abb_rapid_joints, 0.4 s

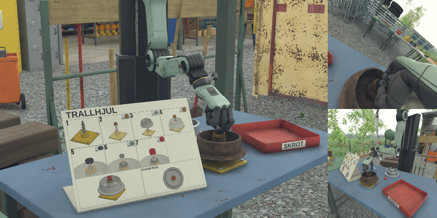R joints -6 3 100 9 -64 -13, 593 99 128, 3 2 -100, 95 30 3, 12, tips 22 34 128, 23 79 130, 8 53 89, -13 48 80. Torso joints 827. Base. Camera 2029 -529 614, -93 27 -25, 28 96 0
MoveAbsJ [-5.5,2.6,99.8,8.9,-64.5,-13.0], vmax, fine, tool0;
g_MoveTo 12.3;
Set_thumb [21.8,34.3,128.4];
Set_index [23.2,78.8,130.3];
Set_middle [8.3,52.5,89.1];
Set_ring [-13.3,48.2,79.5];
Set_torso [827.4];
Set_base [0.0,0.0,0.0];

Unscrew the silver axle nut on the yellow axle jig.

MoveAbsJ [-14.1,1.6,100.8,-14.6,-66.0,23.2], vmax, fine, tool0;
Set_thumb [21.9,34.0,128.0];
Set_middle [8.3,52.5,88.8];
Set_ring [-13.3,48.2,79.6];
